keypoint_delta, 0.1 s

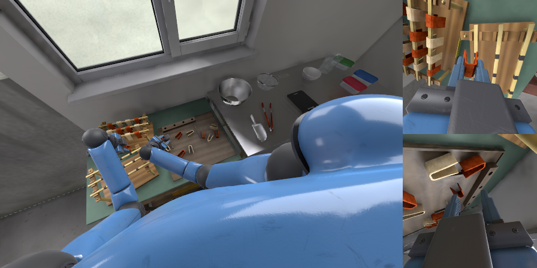R -238 772 408, 12 72 69, -76 -38 53, 42. L -408 657 298, -5 97 26, 34 26 -90, 23. Base. Camera 878, 0 86 51, 100 0 0

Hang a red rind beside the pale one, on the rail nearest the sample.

R500497506492514482505509494 L464499470491498505490500495 B500500500
